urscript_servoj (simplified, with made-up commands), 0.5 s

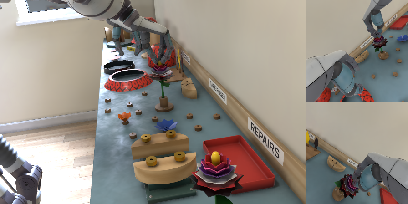R joints 111 30 -107 109 -135 68 -93, 719 26 207, 7 0 -100, 99 11 7, 0, tips 22 47 153, 33 63 154, 9 72 155. L joints 88 68 -83 129 45 -66 61, 598 237 195, 0 1 -100, -99 14 0, 47, tips 21 -24 153, 34 -92 155, 9 -92 155. Torso joints 516. Base. Camera 692 -1054 503, -1 92 -40, 99 -3 -10
right: servoj([1.9288, 0.5183, -1.8589, 1.8994, -2.3605, 1.1860, -1.6212])
right: rq_move(255)
right: set_thumb([0.022, 0.047, 0.153])
right: set_index([0.033, 0.063, 0.154])
right: set_middle([0.009, 0.072, 0.155])
left: servoj([1.5278, 1.1865, -1.4445, 2.2543, 0.7817, -1.1441, 1.0717])
left: rq_move(153)
left: set_thumb([0.021, -0.024, 0.153])
left: set_index([0.034, -0.092, 0.155])
left: set_middle([0.009, -0.092, 0.155])
set_torso([0.516])
set_base([0.000, 0.000, 0.0000])

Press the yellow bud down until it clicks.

right: servoj([1.9080, 0.4571, -1.8404, 1.8795, -2.3597, 1.3850, -1.4095])
right: rq_move(254)
right: set_index([0.033, 0.067, 0.154])
right: set_middle([0.009, 0.070, 0.154])
